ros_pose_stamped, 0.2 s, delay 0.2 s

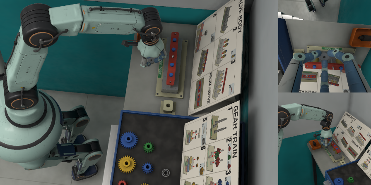R 453 -76 130, 1 0 -100, 83 55 1, 20, tips 0 -18 146, 15 8 146, -16 9 146. Base. Camera 170 -748 1458, 13 39 -91, 92 -40 -4
pose: {position: {x: 0.4535, y: -0.0765, z: 0.1304}, orientation: {x: 0.472, y: 0.881, z: 0.002, w: 0.003}}
gripper: {position: 0.0196}
thumb: {thumb_x: 0.0000, thumb_y: -0.0183, thumb_z: 0.1457}
index: {index_x: 0.0148, index_y: 0.0084, index_z: 0.1463}
middle: {middle_x: -0.0157, middle_y: 0.0090, middle_z: 0.1462}
base: {forward: 0.0000, left: 0.0000, turn_left: 0.000}

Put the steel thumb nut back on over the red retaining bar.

pose: {position: {x: 0.4853, y: -0.0777, z: 0.1393}, orientation: {x: 0.068, y: 0.998, z: -0.001, w: 0.001}}
gripper: {position: 0.0052}
thumb: {thumb_x: 0.0000, thumb_y: -0.0065, thumb_z: 0.1398}
index: {index_x: -0.0012, index_y: -0.0009, index_z: 0.1372}
middle: {middle_x: 0.0002, middle_y: -0.0003, middle_z: 0.1371}
